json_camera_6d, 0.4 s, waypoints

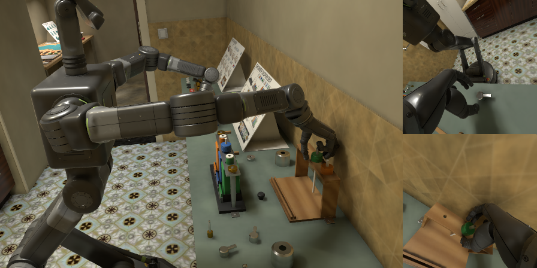R 346 63 966, 7 90 43, 99 -9 4, 43, tips 15 18 125, 24 76 125, 6 76 125, -10 40 66, -22 39 60. L -29 -59 1495, 7 90 43, 77 -32 55, 46, tips 15 -17 124, 24 -77 126, 6 -77 125, -10 -40 66, -21 -39 60. Base. Camera 1470, -7 -90 -43
{"right": {"position": [0.346, 0.063, 0.966], "rotation": [-0.079, -0.426, 0.901, 0.995, -0.093, 0.043], "gripper": 0.043, "thumb": [0.015, 0.018, 0.125], "index": [0.024, 0.076, 0.125], "middle": [0.006, 0.076, 0.125], "ring": [-0.010, 0.040, 0.066], "little": [-0.022, 0.039, 0.060]}, "left": {"position": [-0.029, -0.059, 1.495], "rotation": [-0.634, -0.297, 0.714, 0.771, -0.321, 0.551], "gripper": 0.046, "thumb": [0.015, -0.017, 0.124], "index": [0.024, -0.077, 0.126], "middle": [0.006, -0.077, 0.125], "ring": [-0.010, -0.040, 0.066], "little": [-0.021, -0.039, 0.060]}, "base": [0.000, 0.000, 0.000]}

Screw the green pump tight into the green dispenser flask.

{"right": {"position": [0.346, 0.063, 0.966], "rotation": [-0.079, -0.426, 0.901, 0.995, -0.092, 0.043], "gripper": 0.028, "thumb": [0.015, 0.028, 0.124], "index": [0.023, 0.069, 0.125], "middle": [0.006, 0.069, 0.125], "ring": [-0.010, 0.040, 0.066], "little": [-0.021, 0.039, 0.060]}, "left": {"position": [-0.029, -0.059, 1.495], "rotation": [-0.634, -0.297, 0.714, 0.770, -0.321, 0.551], "gripper": 0.046, "thumb": [0.015, -0.016, 0.125], "index": [0.024, -0.077, 0.126], "middle": [0.006, -0.077, 0.125], "ring": [-0.010, -0.040, 0.066], "little": [-0.022, -0.039, 0.059]}, "base": [0.000, 0.000, 0.000]}
